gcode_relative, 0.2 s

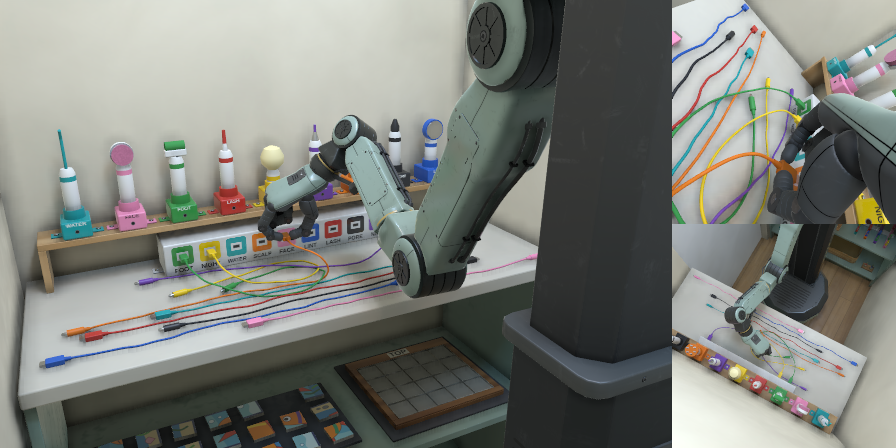R 655 115 72, 26 4 -96, 16 98 8, 3, tips 22 41 129, 25 71 131, 8 54 76, -14 52 67. Base. Camera -456 454 533, 87 -36 -35, -38 -92 -2

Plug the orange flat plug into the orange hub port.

G91 G1 X11.9 Y20.9 Z-19.4 A0.4 B0.6 C5.3 S0.0
